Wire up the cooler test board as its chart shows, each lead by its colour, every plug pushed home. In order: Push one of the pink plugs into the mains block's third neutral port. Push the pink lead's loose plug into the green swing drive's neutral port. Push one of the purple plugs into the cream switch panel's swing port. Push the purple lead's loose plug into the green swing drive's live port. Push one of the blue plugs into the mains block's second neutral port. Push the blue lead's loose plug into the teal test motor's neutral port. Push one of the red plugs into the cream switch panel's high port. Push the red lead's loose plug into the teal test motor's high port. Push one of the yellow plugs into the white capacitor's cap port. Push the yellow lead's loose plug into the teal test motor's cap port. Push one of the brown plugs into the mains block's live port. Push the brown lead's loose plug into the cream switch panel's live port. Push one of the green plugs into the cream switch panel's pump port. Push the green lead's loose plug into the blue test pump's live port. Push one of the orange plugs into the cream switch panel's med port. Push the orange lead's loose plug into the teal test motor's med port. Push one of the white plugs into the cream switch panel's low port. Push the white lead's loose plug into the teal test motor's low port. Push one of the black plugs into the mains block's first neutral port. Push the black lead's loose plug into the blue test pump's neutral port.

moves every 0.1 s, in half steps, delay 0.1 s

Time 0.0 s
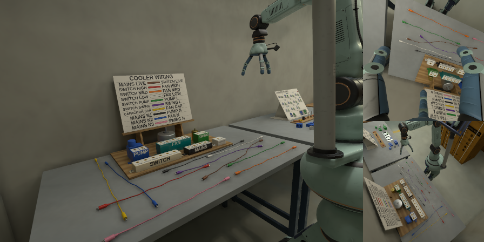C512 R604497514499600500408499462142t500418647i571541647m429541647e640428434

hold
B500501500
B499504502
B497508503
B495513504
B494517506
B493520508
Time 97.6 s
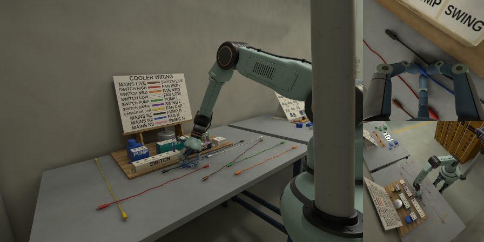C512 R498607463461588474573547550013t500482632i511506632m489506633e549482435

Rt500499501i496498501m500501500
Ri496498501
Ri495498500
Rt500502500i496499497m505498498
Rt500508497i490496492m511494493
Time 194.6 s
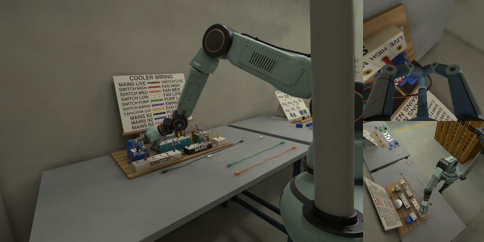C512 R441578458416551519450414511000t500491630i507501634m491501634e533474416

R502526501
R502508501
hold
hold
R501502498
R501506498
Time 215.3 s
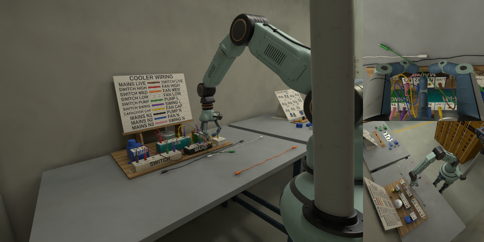C512 R534579486510599496401510495023t500481632i517510632m483510632e559463428

R542510513505492461500
R540512514508492464500
R539512511509492467500
R539510511507494473500
R537510511505496483500
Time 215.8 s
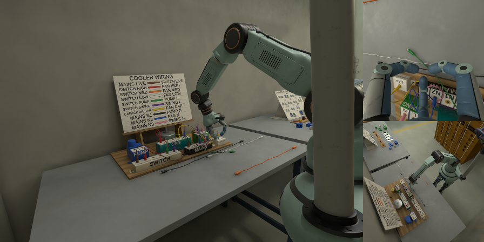C512 R546581490541591504409541490023t500481632i517510632m483510632e554469430

R529508508
R514504503
R502500501499500497500
R498500499
hold
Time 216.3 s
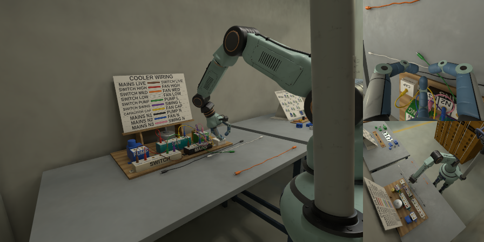C512 R552582492546588505412547490023t500481632i517510632m483510632e555470431

R506512502
R514532508502504501500
R524554516500508500500
R532572522500510500500
R536578523500510500500
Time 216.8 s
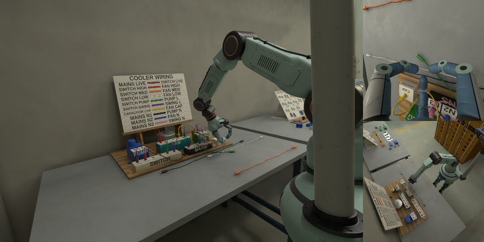C512 R555591494547588503412547493023t500481632i517510632m483510632e555478436

R531574519502508501500
R523562513502506501500
R510546506
R504528502
R502510501
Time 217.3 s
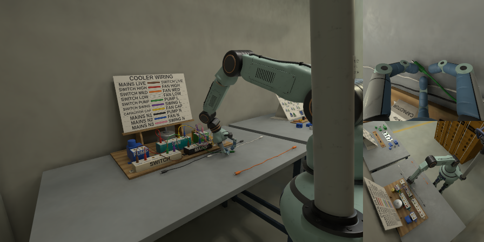C512 R561607498547588501412547499022t500481632i517509632m484509631e556489442

Ri500501501m499501501
Ri500502502m499502502
hold
hold
Rm499502502
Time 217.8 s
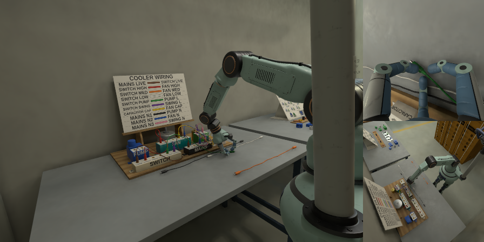C512 R561607498547588501412547499021t500481632i517508631m484508632e556489442

Ri500503502
Rt500505500i496500501m503499501
Ri496499501
Ri496499501m504499501
Rt500504500i496498500m504498500
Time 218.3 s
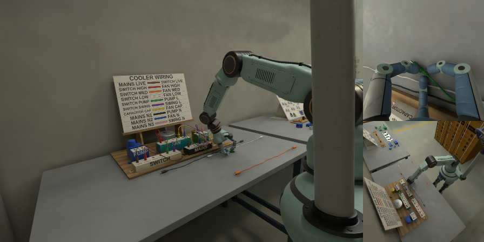C512 R561607498547588502412547499016t500483632i514508632m486508632e557489442

Rt500503501i496498500m504498500
Rt500498501i496498500m505498500
Ri496498500m504498500
Ri496498500m500501500
Ri496497500
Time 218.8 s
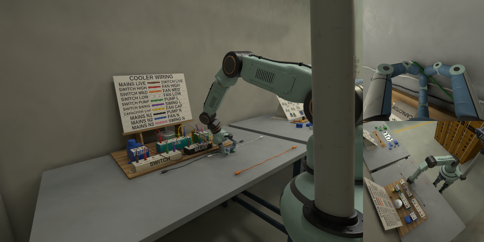C512 R561607498547588502412547499009t500484631i509505633m490505633e556489442

Rt500502500i496498497m505499497
Rt500507497i491495491m512495492
Rt500511494i485492485m517492486
R501498498t500512494i484491485m518491485
R497480497499500502500t500508497
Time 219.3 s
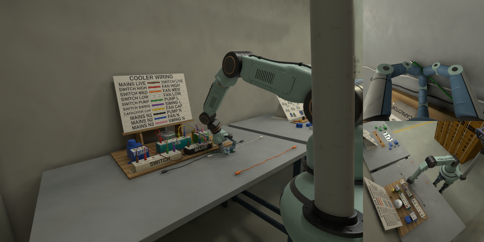C512 R561608498547588502412547499004t500488628i507503632m491504632e556489442

R492456499500502506500t500503501i487495491m514495491
R487436499500502511500
R482422497501502518500i486495490
R471412492502504527500t500504499m515495490
R457414485502504531500t500505498i484494488m516494488
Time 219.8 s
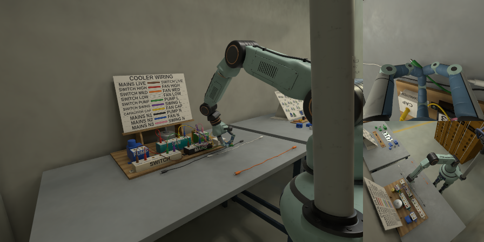C512 R557592498537593502407537501001t500491629i508501633m492501633e561473436

R440426478502504531500t500507497i482493486m518493486
R424440474500504532500t500508495i480491483m520492483
R413456469502504533500
R410470466502504533500t500508495
R409474463502502533500
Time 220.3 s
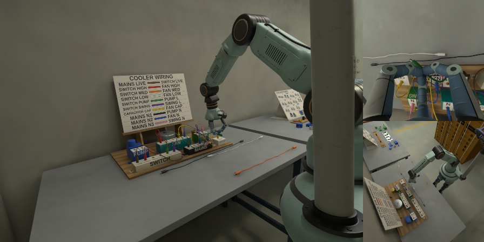C512 R540576492511599504401511505001t500491629i507501634m492501633e562460427

R407476462502502533500
R407476464502504533500t500509495
R405476464502504533500
R407476462502504533500i479491482m521491482
R405476464503504536500
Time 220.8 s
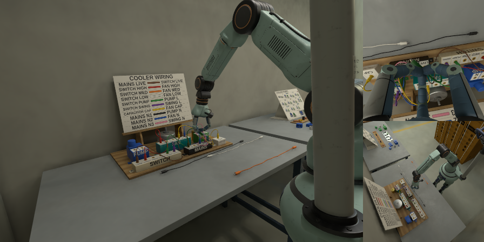C512 R514569482481598507402481508000t500492630i507502634m492502634e560454418

R404478465503502536500
R404480470502502533500t500509494
R401484477502504533500
R396490486503504536500
R394494496503502536500
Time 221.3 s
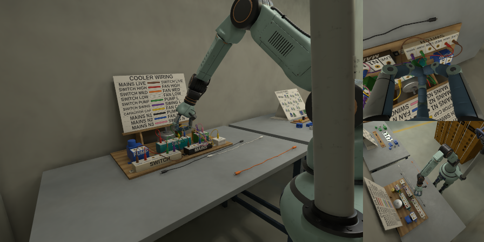C512 R487562474453588511413452511000t500492630i507502634m492502634e557452413

R396500507504502534500
R396504516504504534500
R399508520503504536500
R399508521505504536500
R400512524505504535500
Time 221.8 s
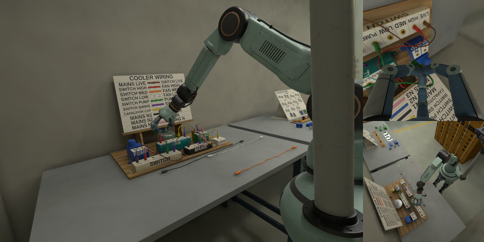C512 R458562476430569515432428512000t500492630i507502634m492502634e547462418

R398520523504502532500
R409534522503502525500
R431548515
R456554508
R479550504501500503500
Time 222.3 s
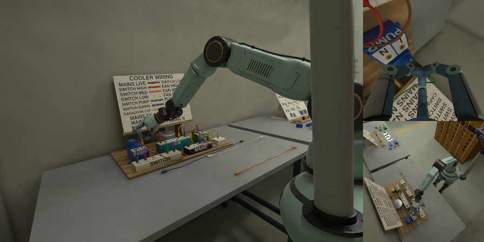C512 R433570482417552519449415511000t500492630i507502634m492501634e533485424

R493536501
R498518499t500508495i481491483m520492484
Rt500506497i483493487m517493487
hold
hold
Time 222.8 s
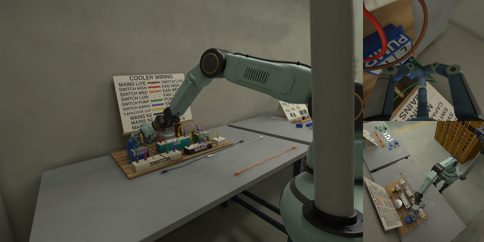C512 R431577483416551519450414511000t500492630i507502635m492501634e532489425

R501504498i483493486
R503506499
R501508498
R501512498
R500512500
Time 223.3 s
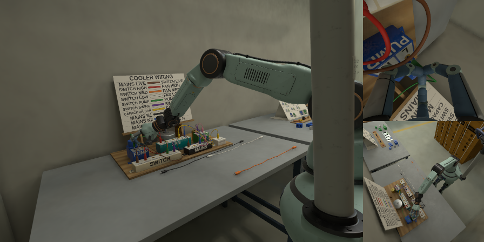C512 R431578482416551519450414511000t500491631i507502635m492501635e532490425

R500510500
R500510500
R500512500
R500516500501500498500t500507495i482492485m518493485
R500518500500500496500t500508494i480491483m520491483
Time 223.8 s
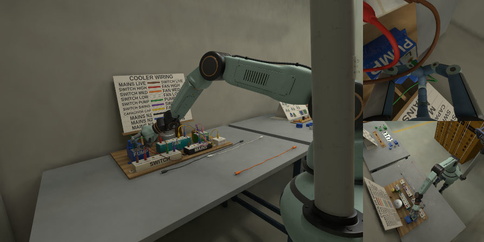C512 R431580482416551519450414511000t500492631i507502635m492502635e531491425

R500522500t500509493i479490481m521490481
R500524500t500509493i478489480m522490480
R500526500t500509493
R500522500
Rt500509493
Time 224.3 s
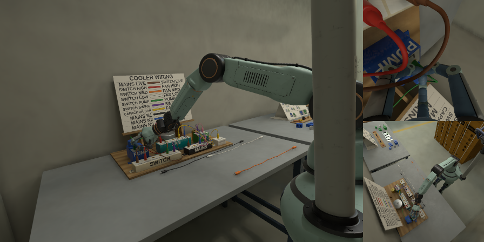C512 R431582482417552519449415511000t500493630i507503635m492503635e531493425

hold
R498514499
R498508499m523488480
R498504499498500499500
R500500500t500509493
hold
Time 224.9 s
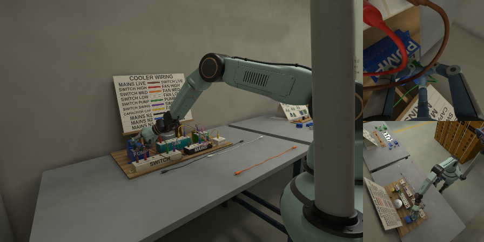C512 R431582483417553519449415511000t500493631i507503635m492502635e531492425

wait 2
Rt500505495i484493485m516493485
Rt500496500i498501494m502501494
R501500498t500489501i508507497m493507497
R501500498t500489502i510508498m491508498
Rt500489503m491507500
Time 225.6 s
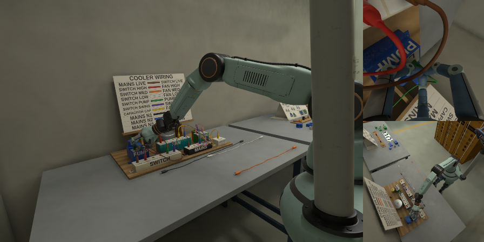C512 R431582482417553519449415511009t500487630i510506632m489506632e531492425

Rt500491503i504503501m496503501
Rt500491503i501500501m499500501
R502506501
R512496498t500492503
R523482496t500492503
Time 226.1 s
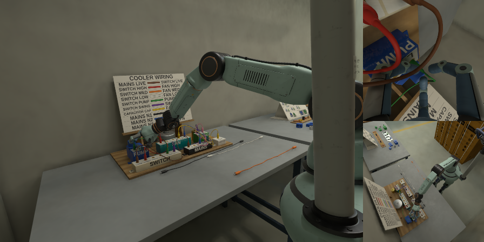C512 R431581482417553519448415511022t500482631i517510633m483510633e531491425

R537464493
R554450489497502501500t500501500
R566444486492510499500t500505499
R572442482484516498500t500505499
R570446481476522495500
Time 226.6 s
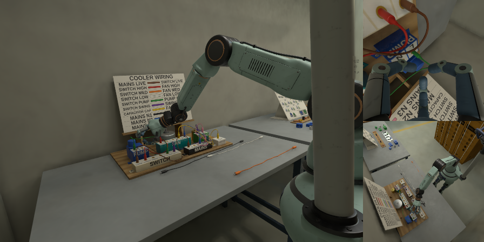C512 R443571480418554520449416515025t500477634i517509633m483509633e538476423

R564452485474524494500
R562454486473526493500
R562454486472526495500
R562454484472526495500
R562456484473526493500
